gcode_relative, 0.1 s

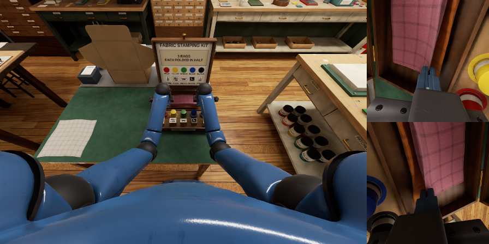R 658 -107 843, 37 0 -93, 93 0 37, 3. L 656 106 844, 37 0 -93, -93 -1 -37, 3. Base. Head 0 58. Camera 99 0 1498, 53 0 -85, 0 -100 0

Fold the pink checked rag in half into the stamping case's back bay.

T1 G91 G1 X0.0 Y0.0 Z0.0 A0.0 B0.0 C0.0 S1.3
T2 G91 G1 X-0.8 Y0.0 Z-1.0 A0.0 B0.0 C0.0 S0.0
